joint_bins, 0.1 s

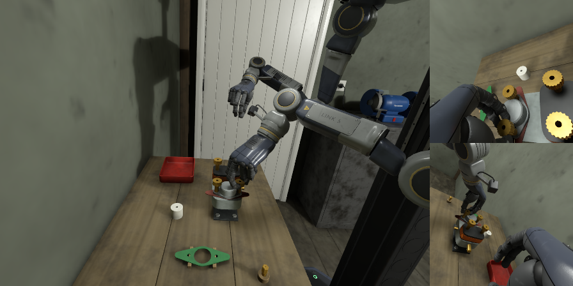R joints 45 12 -6 100 60 -109 -76, 395 -257 223, 16 26 -95, 48 82 31, 29, tips 15 25 124, 24 69 125, 6 68 125, -10 41 66, -21 39 60. L joints -3 12 -45 91 -27 -90 75, 425 38 113, 0 -1 -100, -88 -48 1, 16, tips 14 -32 124, 24 -64 125, 6 -62 125, -10 -42 56, -22 -42 50. Torso joints 780. Base. Camera 534 518 430, -6 -92 -39, -100 4 6

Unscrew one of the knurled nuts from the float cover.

128 128 128 128 128 128 128 77 128 128 128 128 128 128 128 128 128 128 128 128 128 128 128 110 143 139 110 138 106 166 5 128 128 128 128 128 128 128 128 128 128 128 128 128 128 128 128 128 128 128
